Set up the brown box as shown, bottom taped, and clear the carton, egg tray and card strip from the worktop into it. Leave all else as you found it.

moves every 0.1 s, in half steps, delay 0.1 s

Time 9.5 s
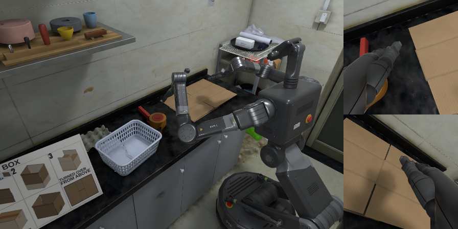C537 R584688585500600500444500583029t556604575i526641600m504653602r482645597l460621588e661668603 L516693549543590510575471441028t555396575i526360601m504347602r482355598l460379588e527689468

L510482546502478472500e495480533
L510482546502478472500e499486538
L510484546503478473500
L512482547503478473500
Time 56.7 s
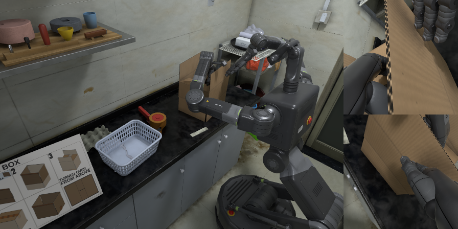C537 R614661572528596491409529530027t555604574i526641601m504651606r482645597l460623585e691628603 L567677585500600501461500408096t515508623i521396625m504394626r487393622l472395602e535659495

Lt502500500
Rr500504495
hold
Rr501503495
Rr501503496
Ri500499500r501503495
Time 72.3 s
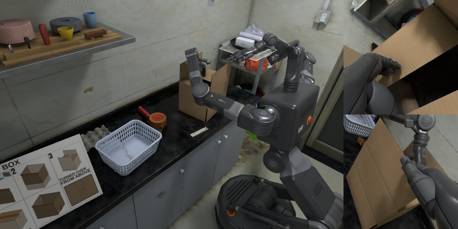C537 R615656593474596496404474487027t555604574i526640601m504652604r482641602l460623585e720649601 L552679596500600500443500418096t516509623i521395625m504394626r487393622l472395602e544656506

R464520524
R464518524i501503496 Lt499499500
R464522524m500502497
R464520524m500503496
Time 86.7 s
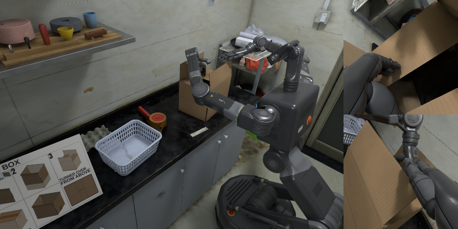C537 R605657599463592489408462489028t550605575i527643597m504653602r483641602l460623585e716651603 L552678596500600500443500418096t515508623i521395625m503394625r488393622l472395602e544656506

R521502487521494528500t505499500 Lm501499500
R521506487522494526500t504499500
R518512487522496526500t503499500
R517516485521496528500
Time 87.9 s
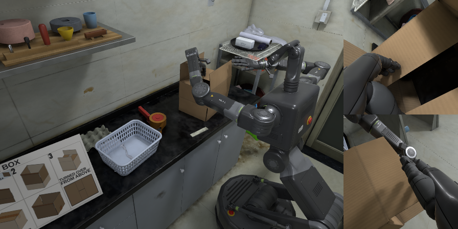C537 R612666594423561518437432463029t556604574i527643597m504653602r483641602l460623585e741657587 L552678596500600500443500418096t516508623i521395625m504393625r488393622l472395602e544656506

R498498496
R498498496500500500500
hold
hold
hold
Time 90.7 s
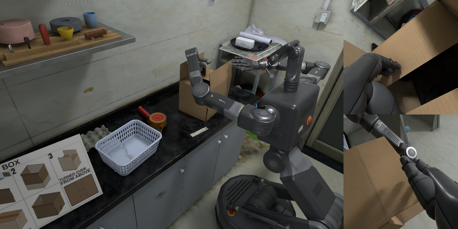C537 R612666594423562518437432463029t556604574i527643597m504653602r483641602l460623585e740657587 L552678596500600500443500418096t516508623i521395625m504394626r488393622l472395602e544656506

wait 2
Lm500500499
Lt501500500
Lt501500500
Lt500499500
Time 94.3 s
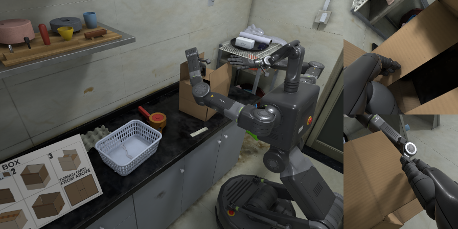C537 R604667602423562515437431463029t556604574i527643597m504653602r483642602l460623585e731660594 L552678596500600500443500418096t516508623i521395625m504393625r488393622l472395602e544656506

R466512528496500493500e464500524 Lt499500500
R471516522494500492500r499503495e464502521
R474522519491500489500r499503495e465500519
R474526519488500486500r499503495
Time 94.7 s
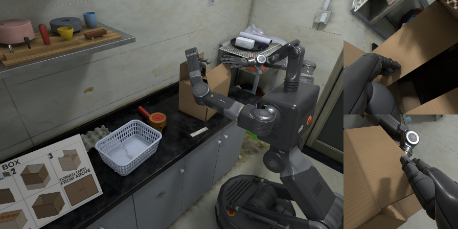C537 R597670607427567511434433466030t556604574i527644595m504653602r483644599l460623585e723660599 L552678596500600500443500418096t514508622i521395625m504394625r488393622l472395602e544656506

R475528518485502481500r499502496 Lt502500501
R479530516485502478500r499502496
R489520509490500485500i499498503r499502496 Lt502500500m500500501
Rr499502495
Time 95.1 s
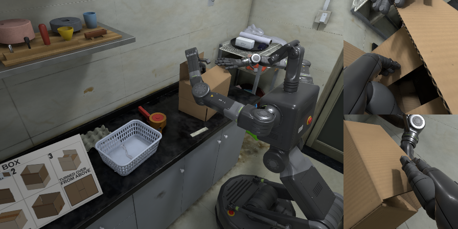C537 R593676610435576505427438472030t556604574i527645595m504653602r483644599l460623585e718659602 L552678596500600500443500418096t514508623i521395625m504394625r488393622l472395602e544656506

Ri499497504 Lt503500500
Ri499498503r500500497 Lm501500500
Rr500500501 Lm501499500
hold
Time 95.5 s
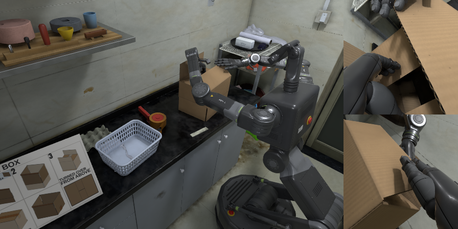C537 R593676610435576504426439472031t556604574i527646594m504653602r482646595l460623585e717659602 L552678596500600500443500418096t515508623i521395625m504394626r488393622l472395602e544656506

Ri499497504r500499503
Ri499496504
hold
hold
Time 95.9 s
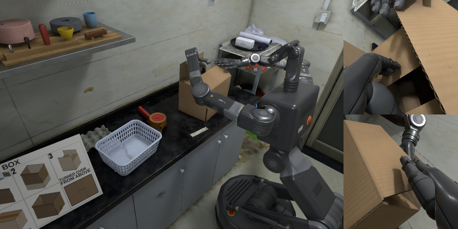C537 R593676610435576504426439472031t556604574i527645595m504653602r482645597l460623585e717659602 L552678596500600500443500418096t516508623i521395625m504394626r488393622l472395602e544656506

Ri498495505
hold
R500504497496502493500
R501510496488502483500 Lm501499500
R504516496484500474500i498495506 Lm501499499
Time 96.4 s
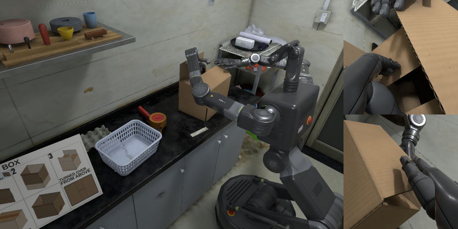C537 R593676610436577503425439473030t556604574i527645595m504653602r482645598l460623585e717659602 L552678596500600500443500418096t516508623i521395625m504394626r488393622l472395602e544656506

R504518496482500469500
R507514493485502467500m501500500
R512508487492504465500i500493507
R518502484499506463500i500493508 Lm499499500
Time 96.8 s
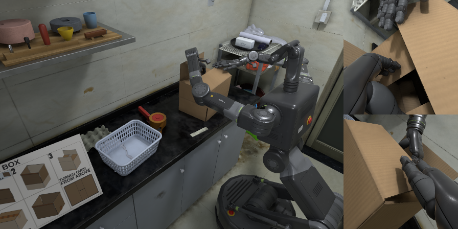C537 R595679609455589493413454481031t556604574i525645594m503654601r482645598l460623585e713654604 L552678596500600500443500418096t517508623i521395625m505394625r488393622l472395602e544656506

R519500482503506462500i501493508e484456502 Lt499500500
R521498481506506462500i501493508m502499501
R522496479506504462500i502493507m502499502 Lt498500499
R518498484506504467500m503498502 Lt497500500
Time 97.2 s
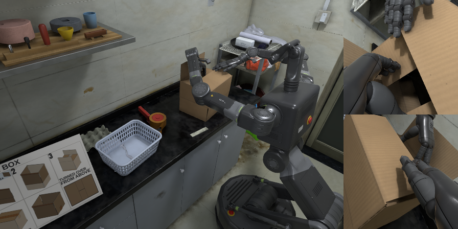C537 R600679606478597496404478486030t556604574i525643597m503655600r482645598l460623585e709646604 L552678596500600500443500418096t518508623i521395625m505394625r488393622l472395602e544655506

R510500490505502480500i503495505 Lm498499501
Ri502495505m504498502 Lt496499500
Ri502495505m504497504
Ri503495505 Lm499500500
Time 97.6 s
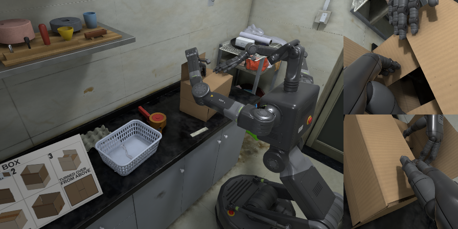C537 R602678605488599498401488488030t556604574i526642598m503655599r482645598l460623585e708644604 L552678596500600500443500418096t517508623i521395625m504393625r488393622l472395602e544655506

Rm505495505
Rm505496505 Lt498500500
Rm505495505
Rm505495506
Ri501496504
hold
Ri501497504m504495506
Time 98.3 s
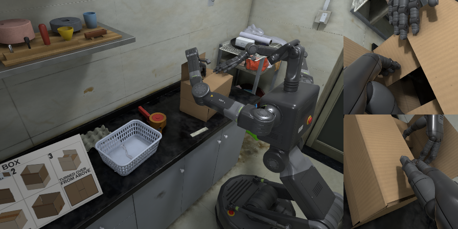C537 R602678605488599498401488488029t556604574i527642599m504655601r482645598l460623585e708643604 L552678596500600500443500418096t515508623i521395625m504393625r488393622l472395602e544655506

hold
Ri501498503m505495505
Rm505496504
Rm505496504
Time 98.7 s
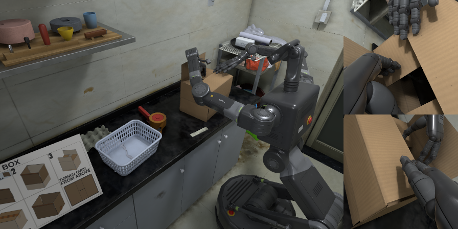C537 R602678605488599498401488488030t556604574i527642599m504654601r482645598l460623585e708643604 L552678596500600500443500418096t515508623i521395625m504394625r488393622l472395602e544655506

Ri501498502m505494506
Ri500498501
Ri500499501
Rm505494506
Ri500499500
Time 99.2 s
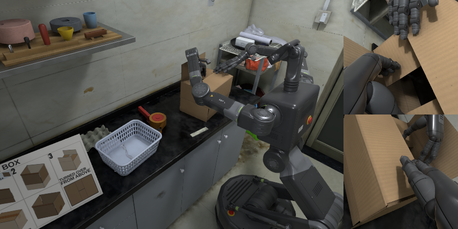C537 R602678605489599498401488488030t556604574i527642599m504654601r482645598l460623585e708643604 L552678596500600500443500418096t515508623i521395625m504393625r488393622l472395602e544655506

Ri500499500m505493507 Lt499500500
hold
Rm506493508
Ri501500500m506492508
Ri500501500m506493508 Lm500500499
Ri500501500
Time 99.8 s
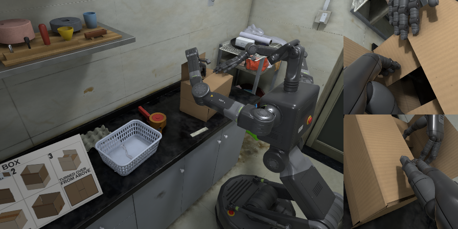C537 R602678605489599498401488488030t556604574i527643597m504654601r482645598l460623585e708643604 L552678596500600500443500418096t515508623i521395625m504393625r488393622l472395602e544655506

Rm506493508
Ri499500500m506492508
Rm506493507
Lm499500501
Rm506492508
hold
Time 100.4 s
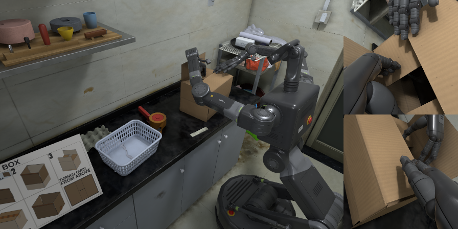C537 R602679605489599498401489488030t556604574i526643597m504654601r482645598l460623585e708643604 L552678596500600500443500418096t516508623i521395625m504393625r488393622l472395602e544655506

hold
hold
hold
hold
Lt499500500m500501501
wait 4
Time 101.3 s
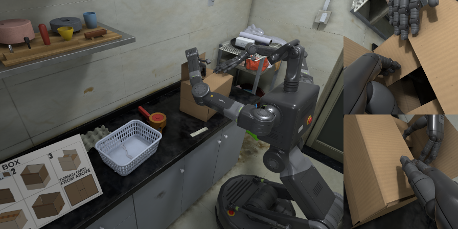C537 R602679605489599498401489488030t556604574i526643597m504653602r482645598l460623585e708643604 L552678596500600500443500418096t516508623i521395625m504394626r488393622l472395602e544655506

Rm506492508
hold
Lm499500500
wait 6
Rm506491508 Lm499500500
hold
Lm499500500l499500500
Lm500500499
Rm506493508
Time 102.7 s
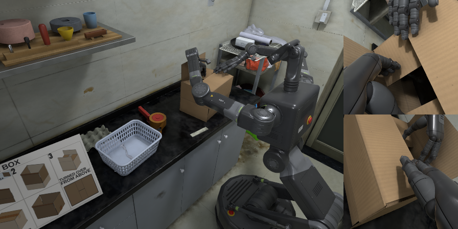C537 R602679605489599498401489488029t556604574i526643597m505652602r482645598l460623585e707643604 L552678596500600500443500418096t516508623i521395625m504394625r488393622l472396602e544655506

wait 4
Lm500500501
Rm505493507
hold
Rm505493506
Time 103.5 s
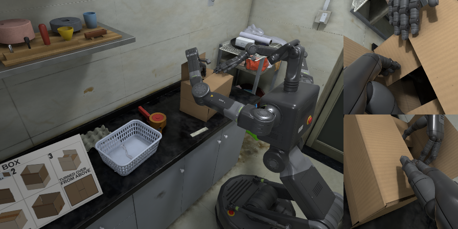C537 R602679605489599498401489488029t556604574i526643597m505653603r482645598l460623585e708643604 L552678596500600501443500418096t516508623i521395625m504394625r488393622l472396602e544655506

hold
hold
Rm505493507
Rm505494507
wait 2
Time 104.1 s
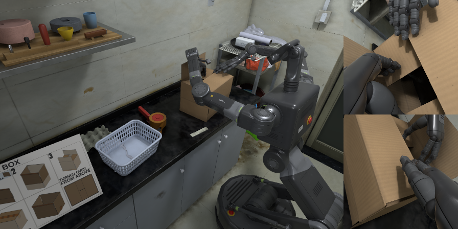C537 R602679605489599498401489488030t556604574i526643597m505653602r482645598l460623585e707643604 L552678596500600501443500418096t516508623i521395625m504394625r488393622l472396602e544655506

hold
R509484484501500493500m505493506 L501470496
R516466477502502486500 L506438497499498499500
R518456473504504484500 L507420496500496500500
R519456471502504486500m504494506 L507422496500494500500t501500500
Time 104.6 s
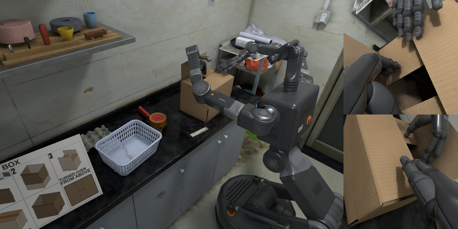C537 R604674603494600499401494490029t556604574i526643597m505652603r482645598l460623585e707640604 L553671596500600500443500418096t515508623i521395625m504394625r488393622l473396603e546649507

R516462474501504484500m504494506 L505426494500488500500t500503500
R513470477501504484500m503494506 L505434494501484499500t500504500l498498499
R511480477501504484500m503495505 L504444493501476499500t500504500l497498499
R508486477501504487500 L501452490500468500500
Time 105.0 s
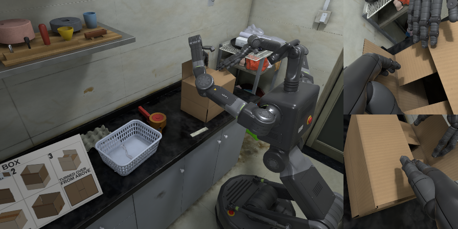C537 R607667599502600500400502495028t556604574i526643597m505651604r482645598l460623585e705636603 L554658596500600500448500414096t515510623i521395625m504394625r488393622l473396603e548643508

R506492479501504487500m503496504 L498458487500464500500
R508494480500504486500m503497504e487478496 L498462487501462499500e487478479
R508496480500504486500m503497504 L498462487501462499500l496499499
R508496480501504487500m503498503 L500464486500462500500l500501500
